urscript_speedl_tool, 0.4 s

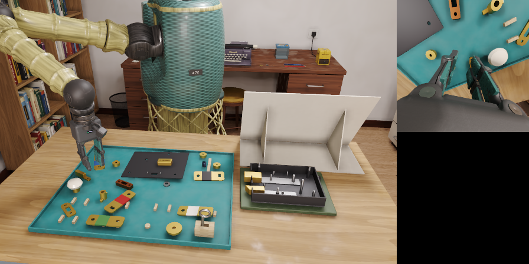R -345 570 864, 1 100 0, -78 0 -63, 30. Base. Camera 641, 0 48 88, 100 0 0

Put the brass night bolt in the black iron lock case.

speedl(in_tool([-0.090, 0.076, 0.038, 0.00, -0.01, -0.69]), a=5)
rq_move(188)
set_base([0.000, 0.000, 0.000])
